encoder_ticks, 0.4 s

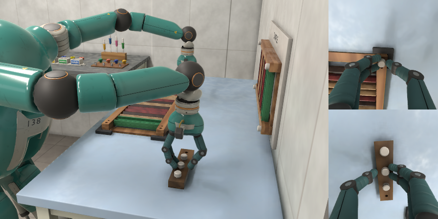R joints 101 33 -66 57 -96 93 46, 611 -82 38, -3 0 -100, -100 1 3, 24, tips 0 -21 146, 12 20 147, -12 20 147. L joints 99 88 -98 59 -67 77 -12, 503 597 49, -1 0 -100, 100 0 -1, 11, tips 0 14 144, 12 -13 146, -12 -15 146. Torso joints 433. Base. Camera 724 -796 458, -21 91 -35, 97 23 1
3193,2420,1293,2700,961,3109,2569,24,0,-21,146,12,20,147,-12,20,147,3177,3053,929,2719,1288,2924,1916,11,0,14,144,12,-13,146,-12,-15,146,433,0,0,2048

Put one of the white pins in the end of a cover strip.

3192,2420,1292,2700,960,3109,2569,24,0,-21,146,12,20,147,-12,20,147,3188,3132,941,2831,1269,2875,1951,12,0,14,143,12,-15,146,-12,-14,146,433,0,0,2048
